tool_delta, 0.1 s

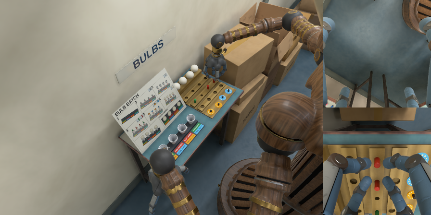R 235 1143 1148, 0 100 -1, 8 0 -100, 39, tips 0 -29 179, 29 0 179, 0 30 178, -29 0 179. L -75 957 315, 0 100 0, 67 0 75, 195, tips 0 110 179, 110 0 179, 0 -110 179, -110 0 179. Base. Camera 1219, -9 78 62, 99 11 0

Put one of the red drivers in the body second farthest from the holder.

R500501504500500500499t500502500i498500500m500498500r502500500 L500500500 B500500500
